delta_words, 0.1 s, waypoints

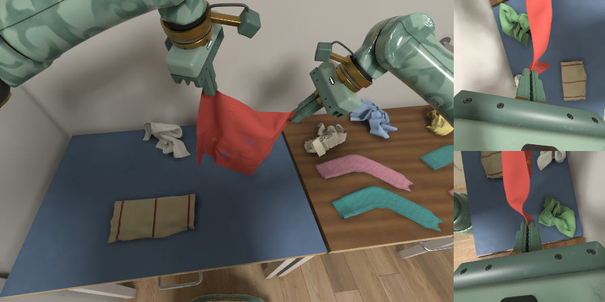R 164 333 365, -55 83 7, -13 -18 98, 2. L -33 247 353, 15 95 28, -33 31 -89, 2. Base. Head 0 52. Camera 1383, 0 79 62, 100 0 0

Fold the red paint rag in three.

R right 10 up 22 away 2 tipaway 3 cw 3 tipright 9 open 2 L left 4 down 13 near 2 tipnear 2 ccw 11 tipright 3 open 2 B500500501 E500504
